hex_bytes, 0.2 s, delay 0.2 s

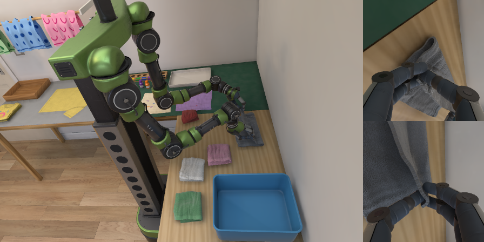R 212 1001 920, 69 73 2, 73 -68 -7, 0, tips 0 -6 143, 12 7 145, -12 6 145. L 210 1002 1153, 45 81 -39, 61 -59 -52, 0, tips 0 5 142, 12 -3 144, -12 -8 146. Base. Camera 1062, -11 66 74, 99 17 0

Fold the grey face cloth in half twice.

7F17647E58577FD804FFF80080080080080080080080080079C7827F6800800800FFF800800800800800800800800800800800800
